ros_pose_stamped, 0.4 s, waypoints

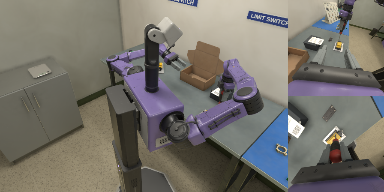R 508 -19 195, 0 0 -100, -31 -95 0, 30. L 412 300 260, 39 -86 -34, -91 -42 0, 58. Base. Camera -270 -679 942, 30 72 -62, 92 -39 -2
right_pose: {position: {x: 0.5080, y: -0.0190, z: 0.1948}, orientation: {x: 0.988, y: -0.156, z: 0.001, w: 0.000}}
right_gripper: {position: 0.0296}
left_pose: {position: {x: 0.4117, y: 0.3001, z: 0.2597}, orientation: {x: 0.689, y: -0.442, z: 0.484, w: 0.310}}
left_gripper: {position: 0.0578}
base: {forward: 0.0000, left: 0.0000, turn_left: 0.000}

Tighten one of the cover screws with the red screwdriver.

right_pose: {position: {x: 0.5058, y: -0.0187, z: 0.1906}, orientation: {x: 0.768, y: -0.640, z: 0.001, w: 0.000}}
right_gripper: {position: 0.0198}
left_pose: {position: {x: 0.4129, y: 0.3001, z: 0.2592}, orientation: {x: 0.689, y: -0.442, z: 0.483, w: 0.310}}
